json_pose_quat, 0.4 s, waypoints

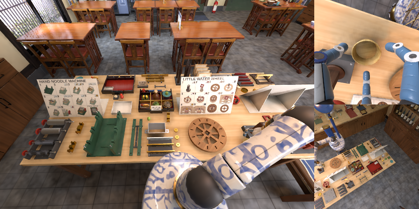R 317 -471 52, -1 0 -100, 24 97 0, 89, tips 0 -52 147, 46 26 147, -46 26 147. Base. Camera 16 149 825, 63 -2 -77, -3 -100 0
{"arm": {"position": [0.317, -0.471, 0.052], "rotation": [0.004, -0.123, -0.992, 0.002], "gripper": 0.089, "thumb": [0.000, -0.052, 0.147], "index": [0.046, 0.026, 0.147], "middle": [-0.046, 0.026, 0.147]}, "base": [0.000, 0.000, 0.000]}

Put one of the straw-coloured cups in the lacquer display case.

{"arm": {"position": [0.320, -0.472, 0.026], "gripper": 0.090, "thumb": [0.000, -0.053, 0.147]}}
